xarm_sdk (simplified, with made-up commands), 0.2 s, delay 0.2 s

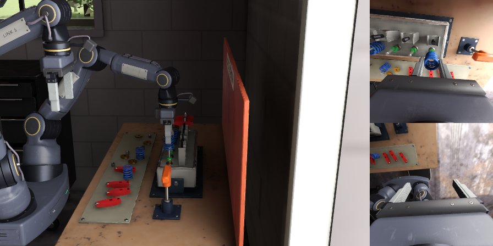R 309 -276 437, 0 0 -100, 0 -100 0, 110. L 555 108 190, 0 0 -100, 0 -100 0, 36. Base. Camera 672 -1368 738, -4 95 -32, 100 4 -1
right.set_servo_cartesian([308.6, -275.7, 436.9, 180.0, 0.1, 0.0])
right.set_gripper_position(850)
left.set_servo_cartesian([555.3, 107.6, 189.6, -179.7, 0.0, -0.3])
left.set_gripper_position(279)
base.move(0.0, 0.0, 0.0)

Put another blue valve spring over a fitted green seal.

right.set_servo_cartesian([308.7, -275.8, 436.8, 180.0, 0.1, 0.0])
left.set_servo_cartesian([555.6, 107.0, 180.2, -179.7, 0.0, -0.3])
left.set_gripper_position(202)
